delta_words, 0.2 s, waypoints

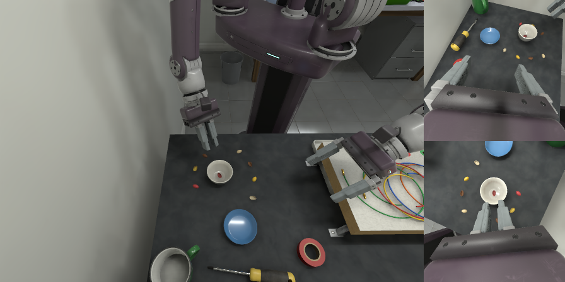R -8 466 343, 27 83 -49, -84 -5 -54, 18. L 263 425 213, -74 64 -21, -17 12 98, 94. Camera 1379, 0 80 60, 100 0 0

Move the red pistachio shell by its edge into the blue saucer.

R right 13 down 26 near 21 tipaway 3 cw 7 tipright 1 L right 0 tipaway 0
